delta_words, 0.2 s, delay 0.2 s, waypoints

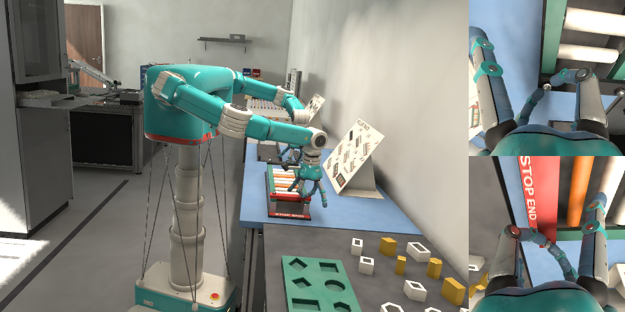R 286 485 1232, 0 100 1, 76 -1 65, 9, tips 0 -11 110, 82 0 120, 0 11 110, -76 0 122. L 308 483 1642, 0 100 0, -67 0 -74, 18, tips 0 16 111, 94 0 110, 0 -16 111, -94 0 111. Base. Camera 559, 2 27 96, 100 -6 0

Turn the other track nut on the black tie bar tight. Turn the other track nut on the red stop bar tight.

R left 1 tipaway 0 open 6t500497500i501500499m500503500r499500500 L right 0 tipaway 0t500499499i502500498m500500500r497500497 B500500500
